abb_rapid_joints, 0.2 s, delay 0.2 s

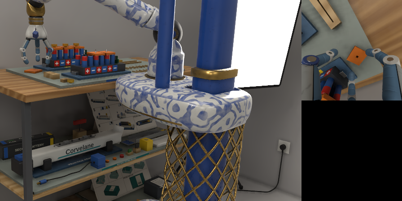R joints -60 58 -61 75 50 75 -27, 552 262 926, -1 -1 -100, 89 45 -1, 79, tips 0 -47 146, 41 24 146, -41 24 146. Torso joints 519. Base. Camera -907 1133 1186, 65 -72 -24, -73 -68 5
MoveAbsJ [-59.9,58.3,-60.6,74.8,49.6,75.1,-27.4], vmax, fine, tool0;
g_MoveTo 78.8;
Set_thumb [0.0,-47.2,146.4];
Set_index [41.0,23.5,146.4];
Set_middle [-41.3,24.0,146.3];
Set_torso [518.9];
Set_base [0.0,0.0,0.0];

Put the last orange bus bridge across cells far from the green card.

MoveAbsJ [-59.9,58.4,-60.3,75.3,50.0,74.1,-27.8], vmax, fine, tool0;
g_MoveTo 79.0;
Set_thumb [0.0,-46.9,146.3];
Set_index [40.7,23.2,146.4];
Set_middle [-40.6,23.5,146.6];
Set_base [0.0,0.1,0.0];
